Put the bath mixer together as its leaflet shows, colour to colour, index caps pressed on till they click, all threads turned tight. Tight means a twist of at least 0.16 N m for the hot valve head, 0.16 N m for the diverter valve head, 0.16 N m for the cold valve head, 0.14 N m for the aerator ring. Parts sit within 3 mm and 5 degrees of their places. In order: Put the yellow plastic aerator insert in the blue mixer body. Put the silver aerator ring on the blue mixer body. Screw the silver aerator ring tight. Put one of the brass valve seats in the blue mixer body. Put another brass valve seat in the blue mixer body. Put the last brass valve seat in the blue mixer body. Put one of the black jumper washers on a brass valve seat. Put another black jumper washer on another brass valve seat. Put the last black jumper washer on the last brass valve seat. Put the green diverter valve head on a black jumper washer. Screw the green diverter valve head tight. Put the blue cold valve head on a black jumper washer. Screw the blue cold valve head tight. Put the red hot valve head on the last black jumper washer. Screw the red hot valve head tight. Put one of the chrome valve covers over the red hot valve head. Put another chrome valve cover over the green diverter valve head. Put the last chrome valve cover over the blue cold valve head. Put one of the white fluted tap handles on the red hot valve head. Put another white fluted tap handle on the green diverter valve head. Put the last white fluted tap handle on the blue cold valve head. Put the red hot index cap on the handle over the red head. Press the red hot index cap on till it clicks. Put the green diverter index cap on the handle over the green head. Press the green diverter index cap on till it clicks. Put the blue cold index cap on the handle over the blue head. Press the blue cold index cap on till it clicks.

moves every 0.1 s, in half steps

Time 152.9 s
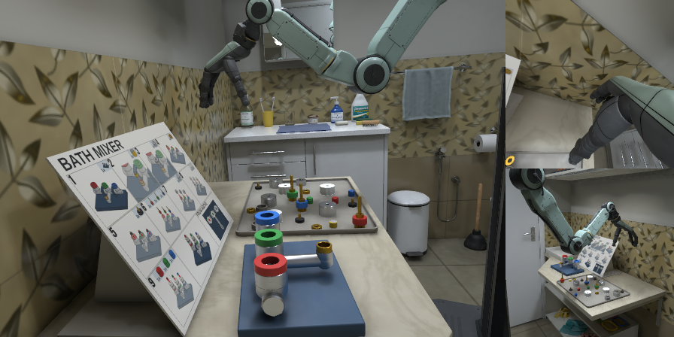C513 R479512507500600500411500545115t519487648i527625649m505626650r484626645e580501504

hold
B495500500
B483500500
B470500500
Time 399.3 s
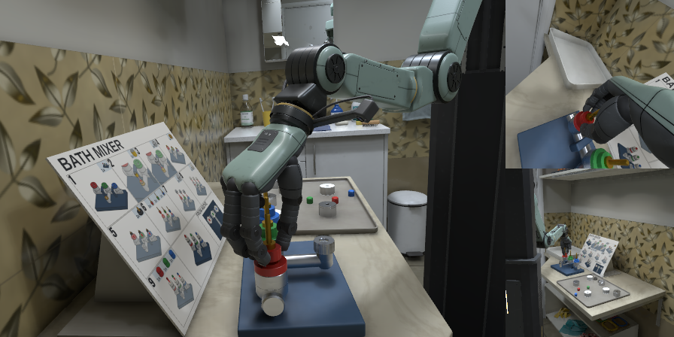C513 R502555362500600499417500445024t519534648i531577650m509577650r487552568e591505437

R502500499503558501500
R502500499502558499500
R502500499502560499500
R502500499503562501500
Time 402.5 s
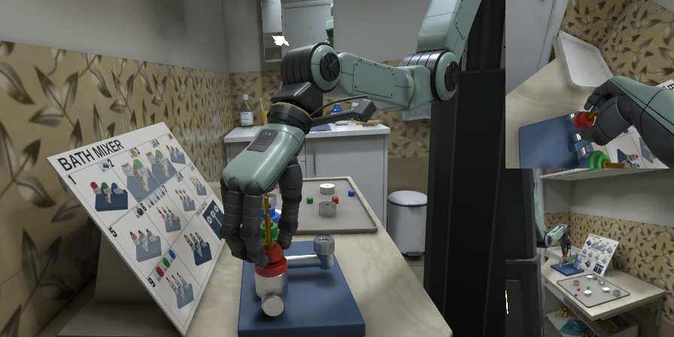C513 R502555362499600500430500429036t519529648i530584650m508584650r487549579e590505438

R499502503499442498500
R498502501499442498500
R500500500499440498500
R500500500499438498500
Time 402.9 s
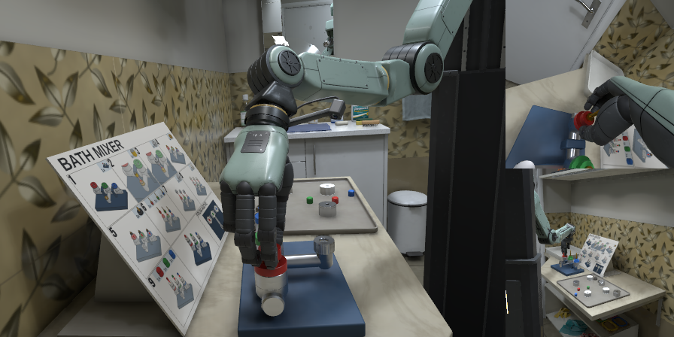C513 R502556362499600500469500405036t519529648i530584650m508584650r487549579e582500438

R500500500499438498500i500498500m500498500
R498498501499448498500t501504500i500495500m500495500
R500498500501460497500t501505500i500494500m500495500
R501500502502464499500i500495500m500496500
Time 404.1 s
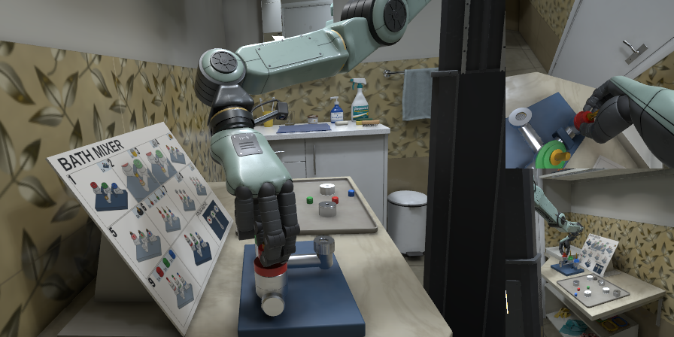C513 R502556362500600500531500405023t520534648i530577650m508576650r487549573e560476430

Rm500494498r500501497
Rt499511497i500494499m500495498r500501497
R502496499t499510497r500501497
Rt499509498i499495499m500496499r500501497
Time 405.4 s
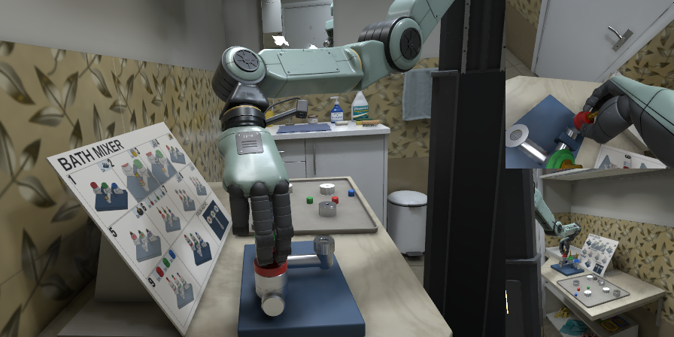C513 R502556362500600500505500400024t518534648i531577650m508577650r487551569e570489435

R500498500500542500500t502510498m500494498
R500498500500554500500t502512498i499494499m500493498
R501498502500560500500t502512497
R502498499501562502500t501510498i499495499m500494498
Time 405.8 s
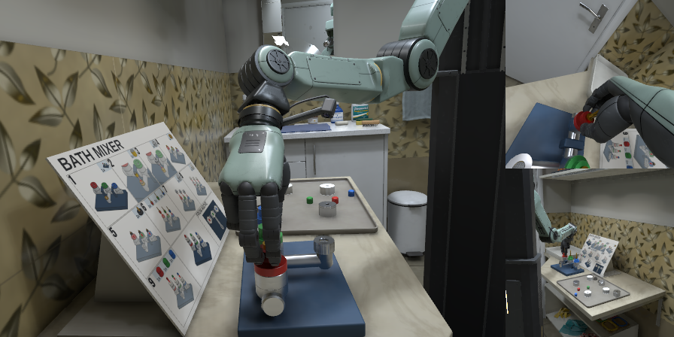C513 R502555362501600500467500406023t519534648i531577650m508577650r487551568e580499438

R502500499501560502500t501507498i499496499m500495498
R502500499500558500500t501505499i499497499m500496499
R500500500500558500500t502504499i500498499m500497499r500500502
R503500501501558502500t502503499r500499503
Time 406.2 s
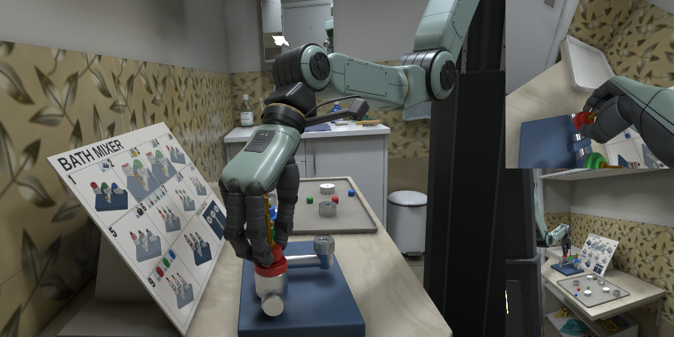C513 R502555362500600500428500430024t519533649i531577650m508577650r487551568e589504438

R503500501503558501500m500498499r500499504
R502500499502560499500t501505499m500497498r500499503
R502500499500560500500t501508499i499495499m500495498r500500501
R502500499501560502500t501511498i499494499m500493498r500501498
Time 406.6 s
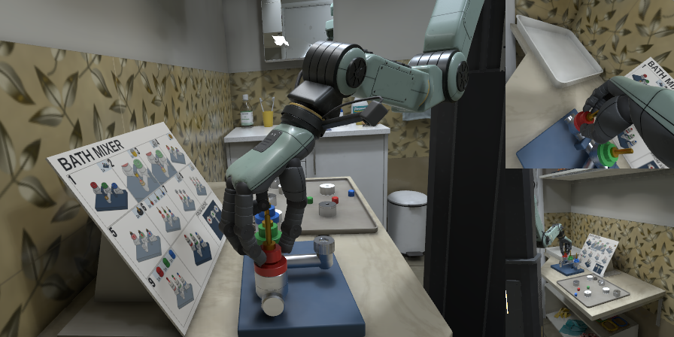C513 R502556362500600499405500469024t519534648i531577650m508577650r487550572e593505434

R502500499502560499500t502512498r500501497
R500500500502562499500t502509498m500494498r500501497
R500500500502566499500t502506498i499496499m500495498
R502500499502568499500t501505499i499497499m499497499
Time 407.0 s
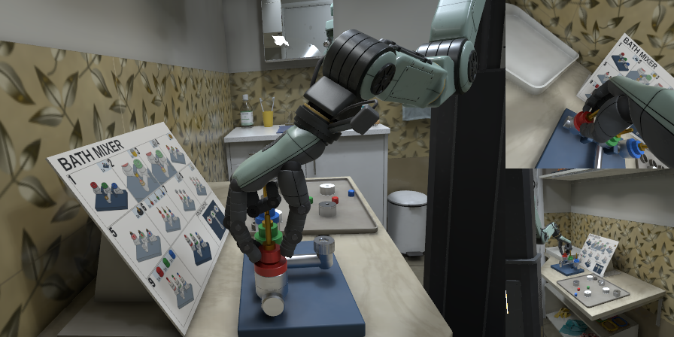C513 R502555362500600499402500517024t519534649i531576650m509577650r487552568e591500425

R502500499502562499500t501504499i499498499r500499501
R502500499502550499500t501503499r500499503
R502500499504540498500m500498499r500499504
R502500499501536497500t502505499m500497498r500499503
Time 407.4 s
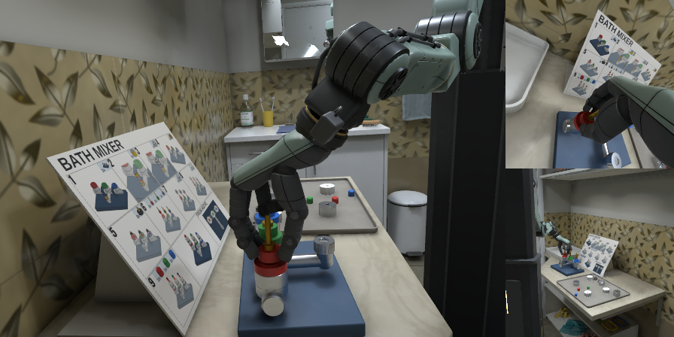C513 R502556362499600499414500552024t519533648i531577650m508577650r487551570e586489414

R500500500501536497500t502508498i499496499m500495498r500499500
R500500500502534499500t501508498r500500499
R502498499500524500500t500503500i500498500m500498500
Rt500499500i500501500m500501500r500501500
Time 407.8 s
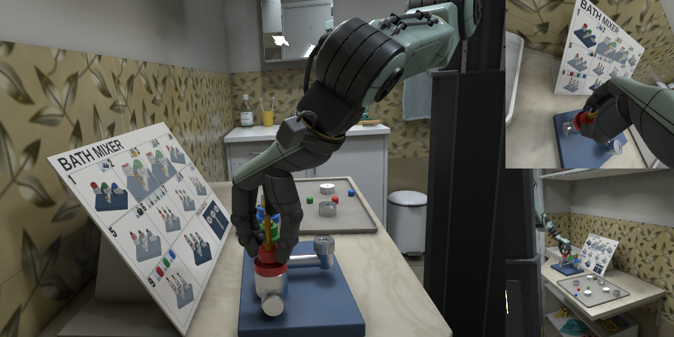C513 R502556362500600500431500573024t519534648i531577650m508577650r487550571e580477407

R500498500500490500500m500501500r500500501
R501500502500474500500t500498500i500501500m500501500
R503500501500466500500i500501500m500501500
R500500500500466500500t500497500i500503500m500503500
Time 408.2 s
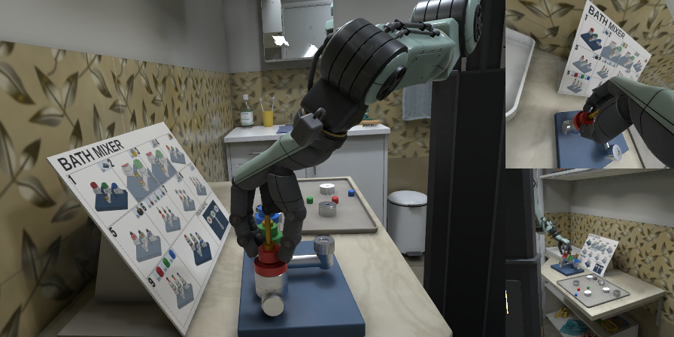C513 R502556362500600500423500564027t519532648i531579650m508579650r487550572e584486412

R500500500500466500500t500497500i500504500m500504500
R500500500500464500500t500498500
R501502502500452500500i500503500m500503500r500499503
R501502502500438500500r500499505
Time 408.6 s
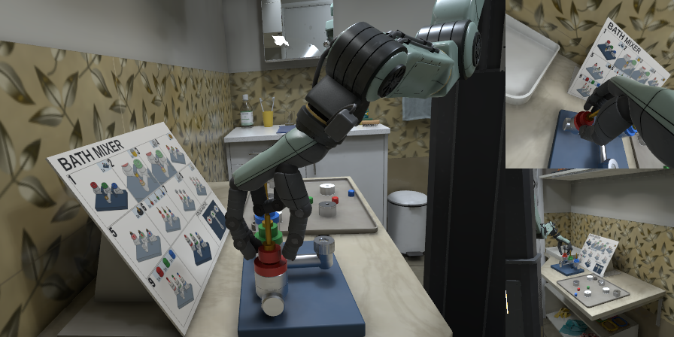C513 R502555362500600500406500534035t519529648i531583650m508583650r487550573e589495420

R501500502498432501500m500501500r500499505
R501498502498434501500r500499504
R500500500500438500500i500499500
R498502501500440500500
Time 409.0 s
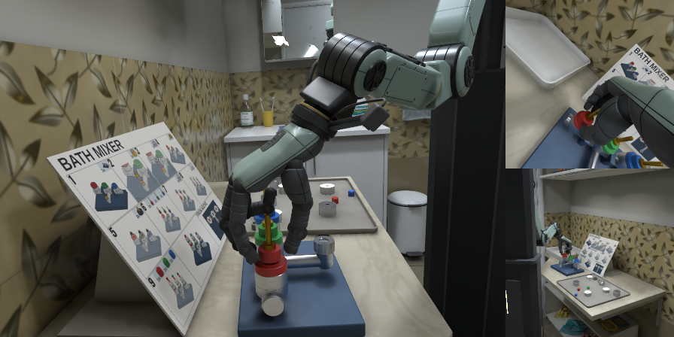C513 R502555362500600501401500490036t519529648i531584650m508584650r487548579e593503431

R498502501497440499500r500500501
R500500500497442499500
R500500500500444500500
R500500500500442500500
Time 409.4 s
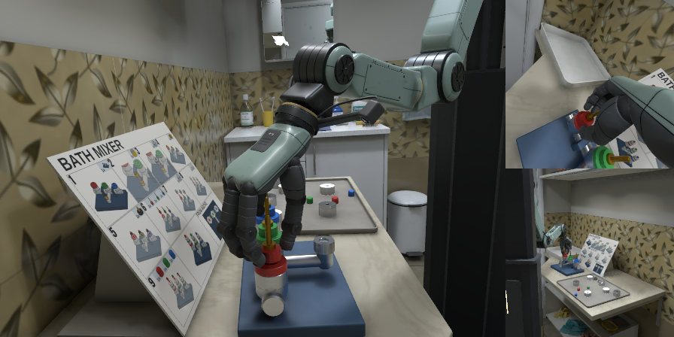C513 R502555362499600501418500443035t519529648i531583650m508584650r487548580e591505437

R498500501499442498500
R498500501499442498500
R501500502499442498500
R501500502499440498500
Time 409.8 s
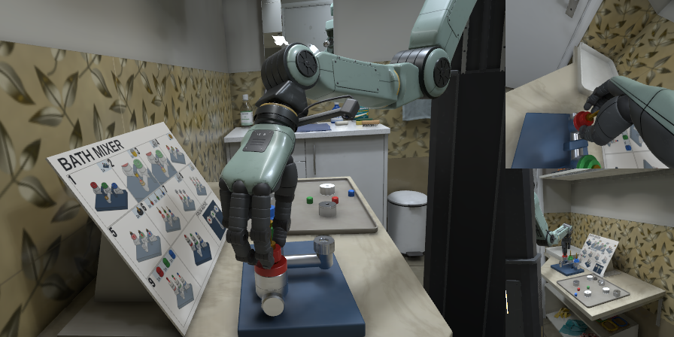C513 R502555362499600501452500412035t519529648i531583650m508584650r487548580e584502438

R498500501499438498500
R498500501499438498500i500498500m500498500
R500500500499446498500t500503501i500495500m500495500
R500500500499458498500t500504501i500494500m500494500
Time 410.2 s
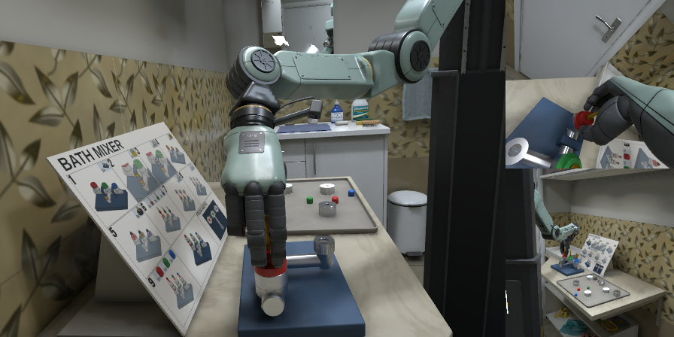C513 R502556362499600500491500400034t519529648i531582650m508583650r487548580e573493436

R500498500499464498500t500505500m500495500
R500498500502466499500m500498499
R500500500502468499500t501509497i499495498m500496498r500501498
R500500500500468500500t501513497i499493498m500494498r500500496
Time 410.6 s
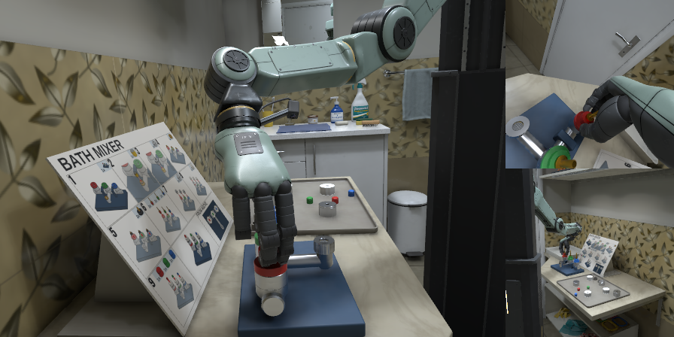C513 R502556362500600500522500402025t520534649i531577650m508578650r487548579e564482432

R500498500500478500500t501511497m500495498
Rt500513497i499493498m500495498r500500496
Rt500512497i499494498r500500497
Rt499511497r500500497
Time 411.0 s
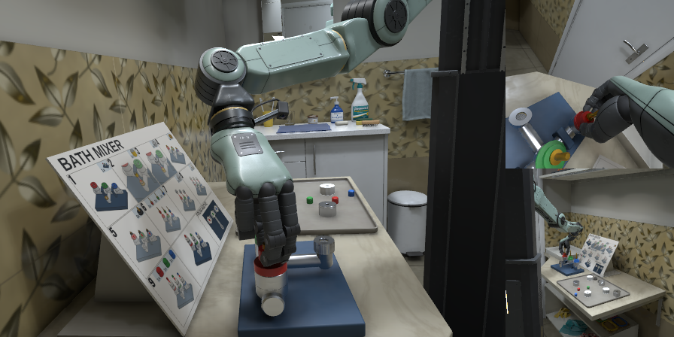C513 R502556362500600500531500405023t520534649i531577650m508577649r487548574e560476430

Rt499510498i499495499m500497499r500501497
R500498500500512500500t499509498r500501497
R500498500500526500500r500501497
R500498500500532500500t500508498i499496499r500501497
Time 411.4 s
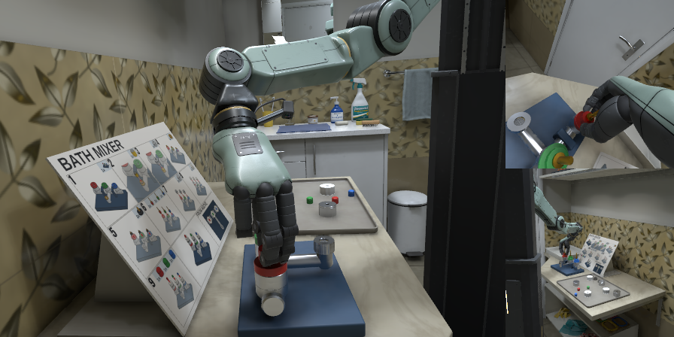C513 R502556362500600500525500403024t519534649i531577650m508577650r487549571e564482432

R502500499498534501500t500507498m500497499
R500500500498534501500t501506499i499497499r500501498
R500498500500536500500r500502499
R500500500500546500500
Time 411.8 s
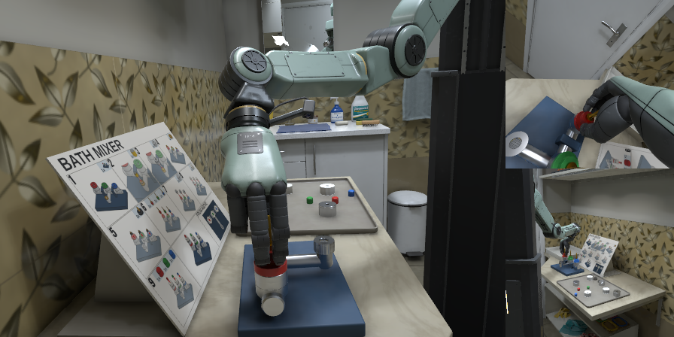C513 R502556362500600500495500400024t519534649i531577650m508578650r487551567e573492436

R500500500500558500500
R500498500501562502500i500497499
R502500499501560502500
R500500500500560500500
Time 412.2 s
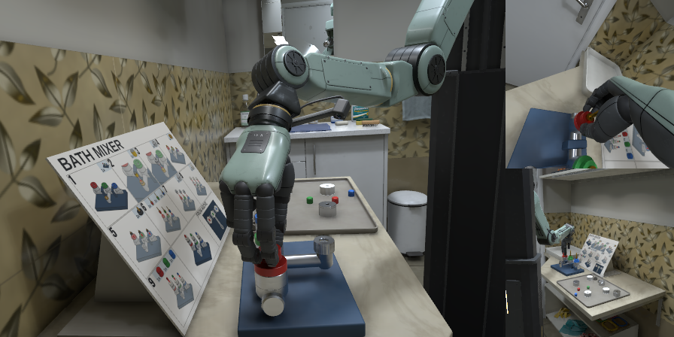C513 R502556362500600500452500412024t519534649i531577650m508578650r487552567e584502438

R500500500500560500500t501505498m500498499r500499501
R502500499500558500500
R502500499501558502500t500506498m500497499
R500500500501560502500t501509498i499495499m500495498
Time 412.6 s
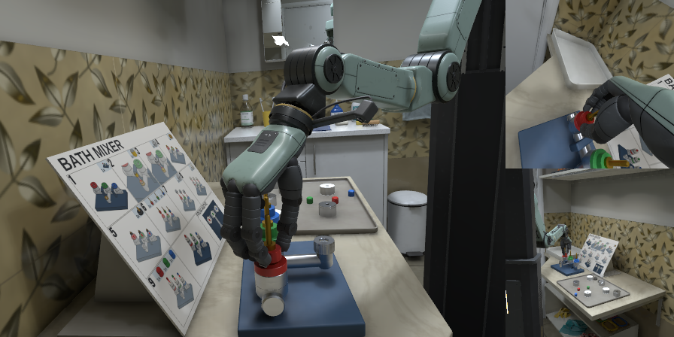C513 R502556362500600500422500438024t519534648i531577650m508578650r487551568e591505437

R500498500500560500500t502514497i499493498m500494498
R500498500500558500500m500494498
R500500500502560499500t502514497i499492498m500493498r500501499
R500500500502560499500t501513497i499493498
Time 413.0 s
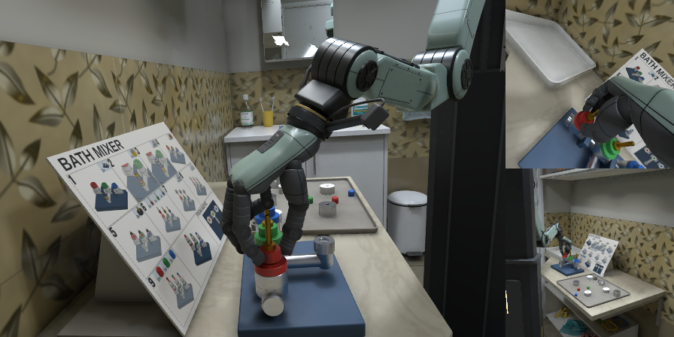C513 R502556362500600500401500485023t519535648i531576650m508577649r487551568e593503431

R502498499500564500500t501511497i498494498m499494498
R502500499500566500500t501510498i498495499m499495499
R500500500502568499500t501508498i499495499m500496499
R500498500502558499500
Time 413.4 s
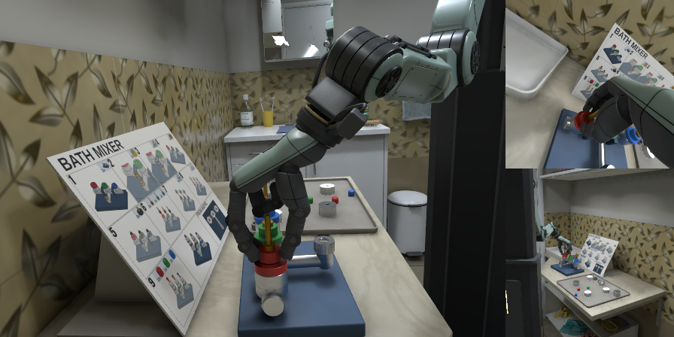C513 R502556362500600499406500535023t519534648i531577650m508577650r487552567e589495420

R500500500502544499500t501507499i499496499
R500500500500536500500t501507499m500497499
R502500499500534500500t501506499i499497499
R502500499502536499500t501505499m500498499r500499501
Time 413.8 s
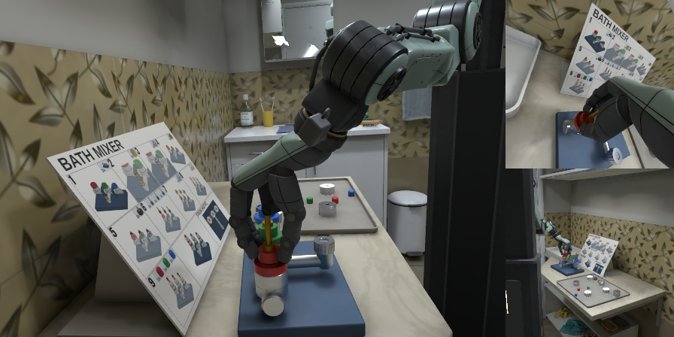C513 R502556362500600500421500562024t519534649i531577650m508578650r487552567e584485412

R500500500502532499500t500503499i500498499m500498499
R501500502500518500500t500501500i500499500m500499500r500501500
R501500502500504500500t500499500i499500500m500500501r500501499
R500500500500486500500i500501500m500501500
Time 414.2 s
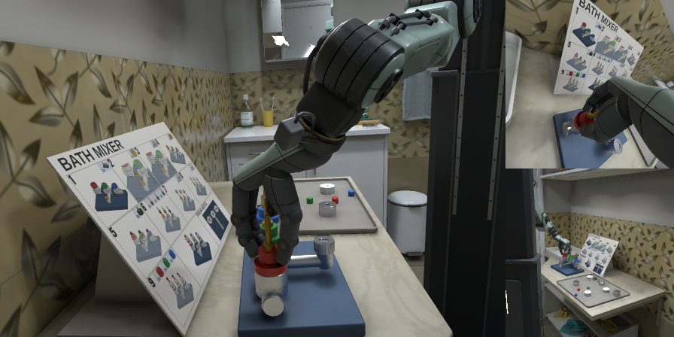C513 R502556362500600500432500573026t519533649i531578650m508578650r487552568e580477406

R500500500500472500500t500499500i500501500
R503500501500466500500t500499500i500501500m500501499
R500500500500466500500t500496500i500504500m500504500
R500500500500466500500i500505500m500505500r500498505
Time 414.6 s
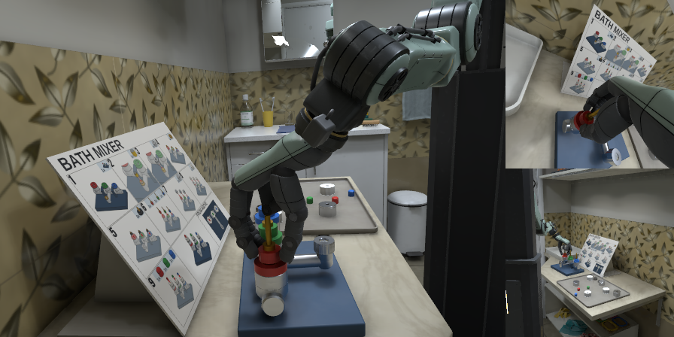C513 R502556362500600500416500555030t519531649i531580650m508580650r487552567e585488414

R500500500500462500500r500498506
R500500500498448501500t501499500r500499506
R500500500498436501500r500499506
R501500502500434500500r500499506
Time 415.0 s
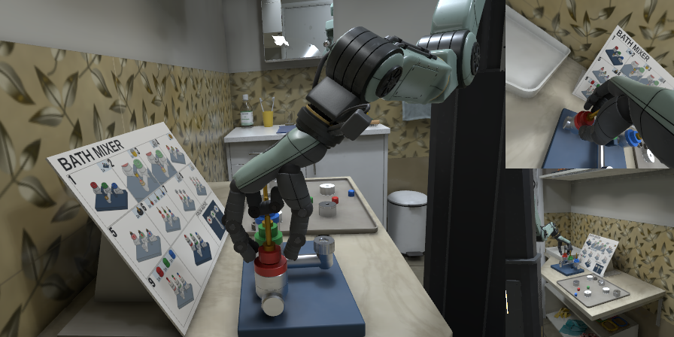C513 R502556362500600501402500519036t519528649i531584650m508584650r487550575e591499424

R501500502500436500500r500498504
R500500500498438501500r500499502
R498500501497440499500
R499500503499442498500r500500501
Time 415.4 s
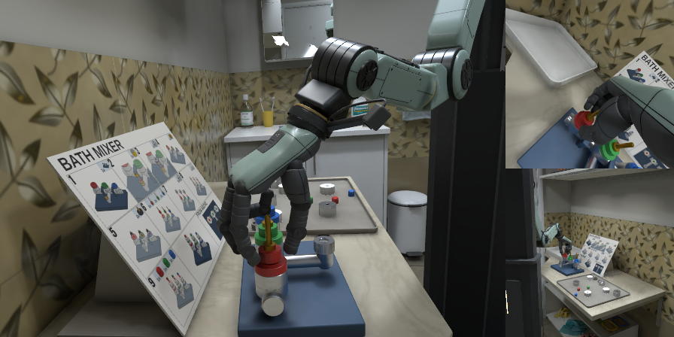C513 R502556362500600501404500471036t520528649i531584650m508584650r487548579e593504433

R500500500500442500500
R500502500497442499500
R500500500497442499500
R500500500499442498500
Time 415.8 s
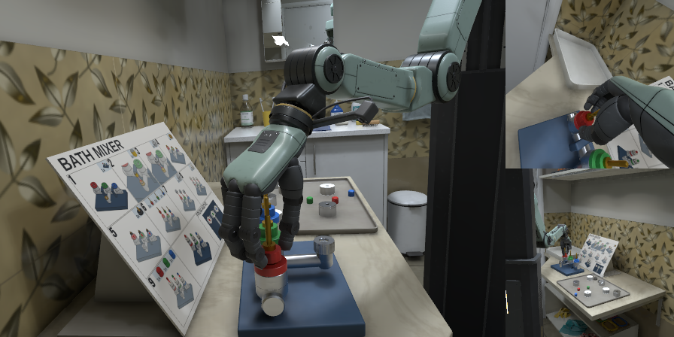C513 R502556362499600500427500432036t520528649i531584650m508584650r487548580e590505438

R498500501499444498500
R498500501499444498500
R500500500499440498500
R500500500499438498500
